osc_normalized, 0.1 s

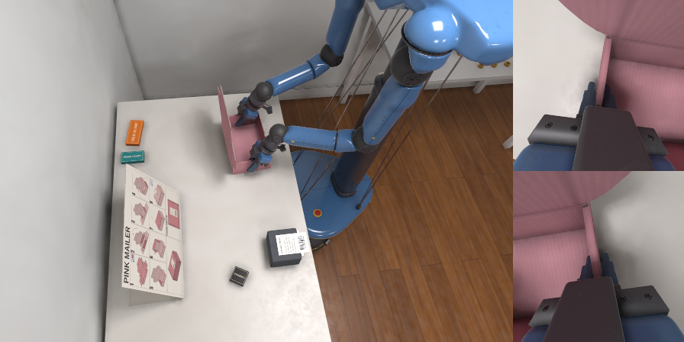R 476 -160 806, 47 -6 -88, 1 -100 7, 16. L 475 89 817, 47 5 -88, -2 -100 -7, 15. Base. Camera 708 858 2180, -16 -47 -87, -97 23 5

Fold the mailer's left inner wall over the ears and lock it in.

[0.000, 0.000, 0.000, 0.000, 0.000, 0.000, 0.81, 0.006, -0.002, -0.025, 0.000, 0.000, 0.000, 0.81, 0.000, 0.000, 0.000]
